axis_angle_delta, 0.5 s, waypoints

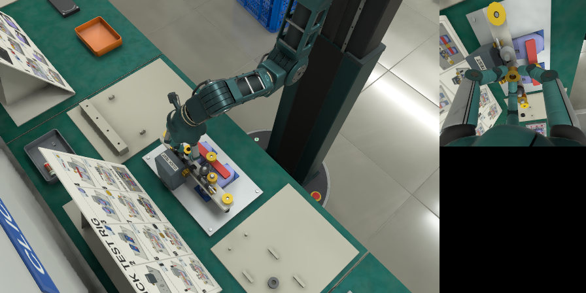R 430 -34 130, 0 0 -100, -71 70 1, 21, tips 0 -19 151, 16 9 152, -17 10 152. Base. Camera 732 405 1051, -35 -37 -86, -76 65 3

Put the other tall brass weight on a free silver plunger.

position: 0.0 0.0 -0.5; rotation: 0.32 -0.80 -0.51 0.1; gripper: 0.6; thumb: 0.0 1.1 -0.5; index: -1.5 -0.7 -0.8; middle: 1.5 -1.0 -0.9
base: 0.0 0.0 0.0
